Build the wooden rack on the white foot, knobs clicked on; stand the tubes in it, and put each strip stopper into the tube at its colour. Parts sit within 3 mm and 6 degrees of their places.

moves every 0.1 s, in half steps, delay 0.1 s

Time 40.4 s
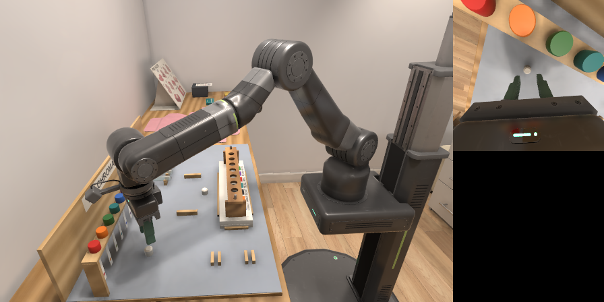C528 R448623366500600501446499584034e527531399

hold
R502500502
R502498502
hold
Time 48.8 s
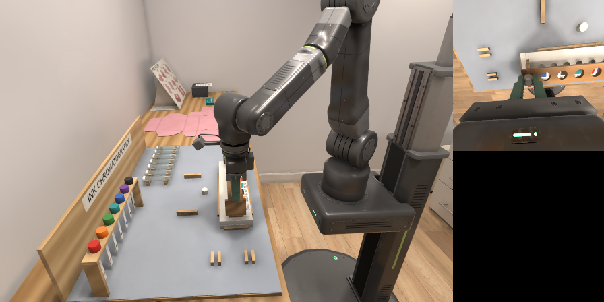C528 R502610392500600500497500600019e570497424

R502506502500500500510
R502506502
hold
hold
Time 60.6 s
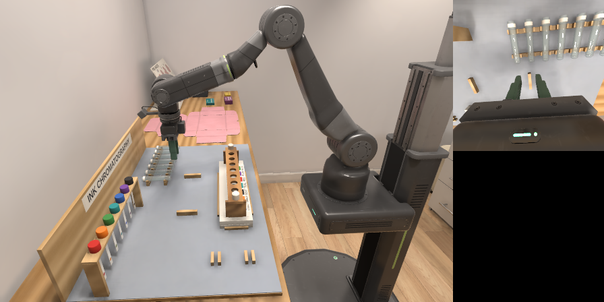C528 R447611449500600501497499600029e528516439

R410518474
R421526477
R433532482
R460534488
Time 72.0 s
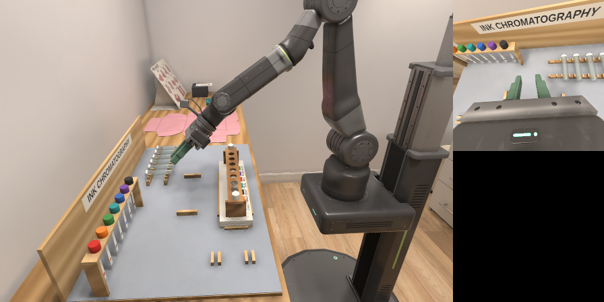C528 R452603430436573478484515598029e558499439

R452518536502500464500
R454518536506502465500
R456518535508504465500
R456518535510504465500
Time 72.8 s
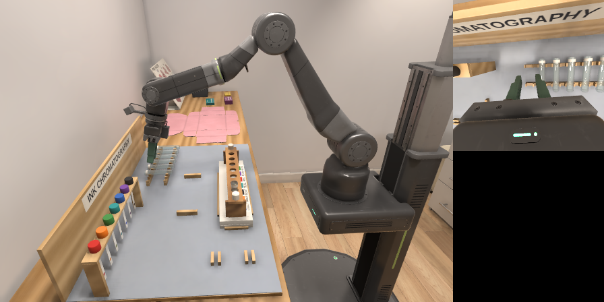C528 R430612447484598490495509599029e523521441

R463538532515502476500
R476540521510500485500
R489538509505500493500
R498520502
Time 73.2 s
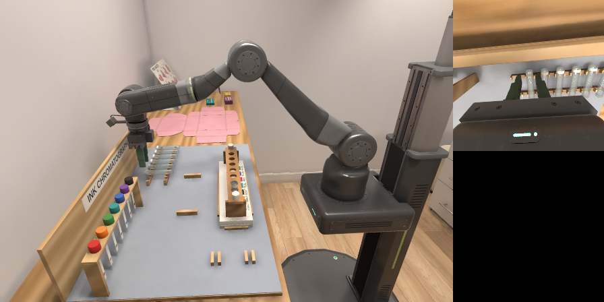C528 R423621453500600499497501600029e511534441

R502506500
hold
R502498500
hold
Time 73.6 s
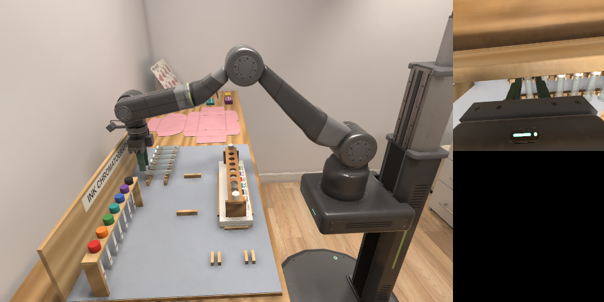C528 R423623453500600500497500600029e510535441

hold
R502496498
R504496498
hold
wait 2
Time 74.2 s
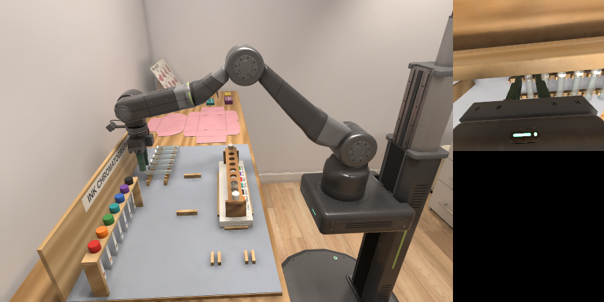C528 R423622453500600500497500600029e511534441

R502514500
R502530498
R502534498
R502528500
R504514500
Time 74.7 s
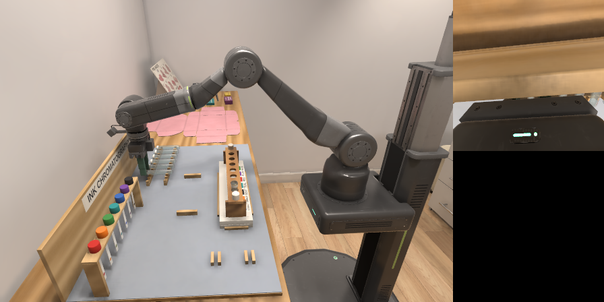C528 R423628453500600500497500600029e509537440

hold
hold
R502498500500500500471
hold
hold
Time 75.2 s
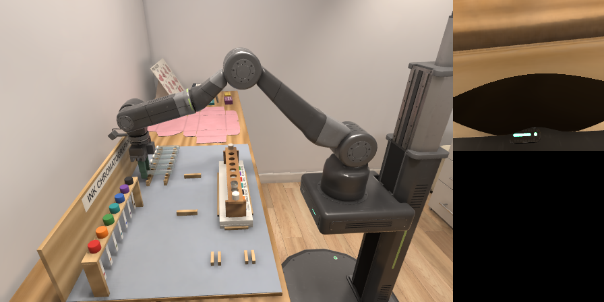C528 R423630452500600500497500600029e509537440

hold
hold
hold
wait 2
R502478498
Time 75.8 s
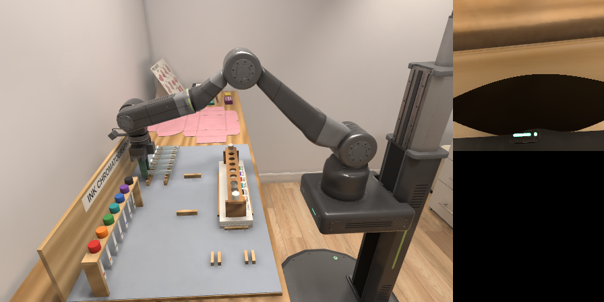C528 R423630453500600500497500600018e509537440

R506454495498500502500
R521436488493500511500
R536434478488498519500
R545442473485498526500
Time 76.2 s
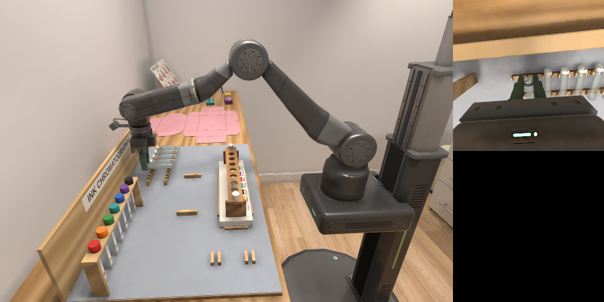C528 R427618450492600495496504600018e518526441

R549454470483498530500
R549462468484498532500
R549464468486496534500
R549466470490496533500
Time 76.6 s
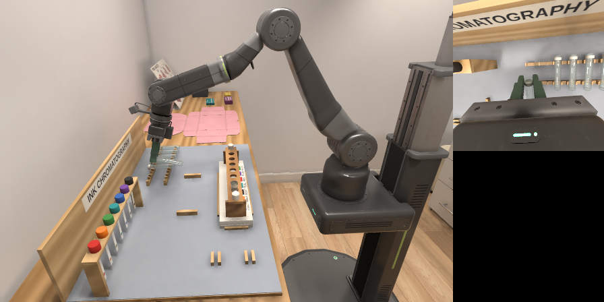C528 R437609443468593483492515599018e537509441

R549464470492498535500
R549466468494498535500
R551466470494498535500
R551466472496500537500
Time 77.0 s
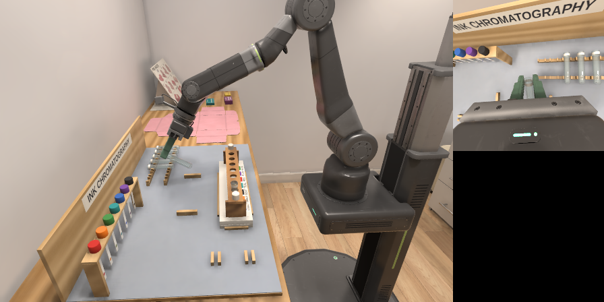C528 R448602436444580478486517598018e556499441

R551466472498500536500
R553468470500502536500
R555468469502504536500
R557466469502504536500
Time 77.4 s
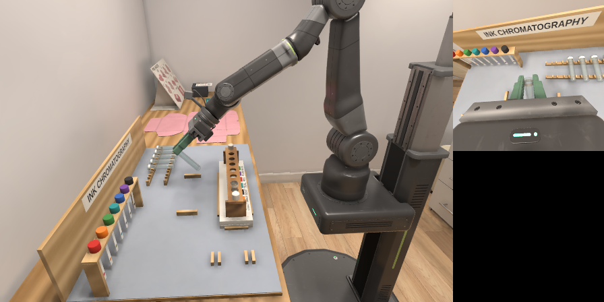C528 R460595429424561480484512598018e573494440

R559466469502506536500
R563468469504508536500
R565468468504508536500
R567468466502508536500
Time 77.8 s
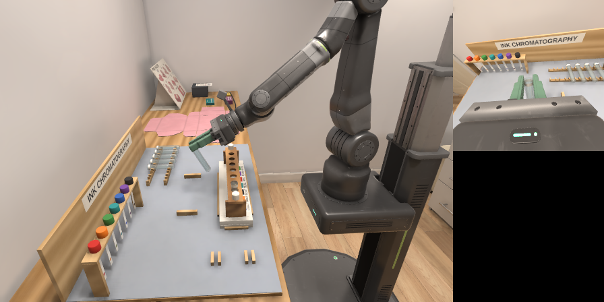C528 R474588423409538486487505599018e586492440

R570468464502508534500
R574470463502508534500
R576474463502510534500
R571486466500508532500
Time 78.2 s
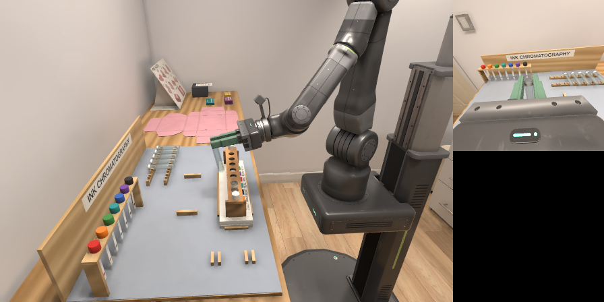C528 R490581414401514493493500600018e590492439

R559502471499506526500
R536518482500504516500
R515526490499502508500
R504520498
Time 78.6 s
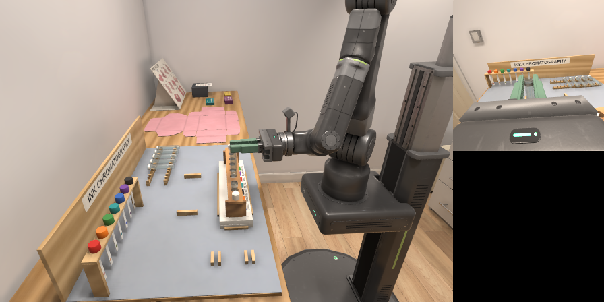C528 R500584410400500497497500600018e582494426

hold
hold
hold
hold
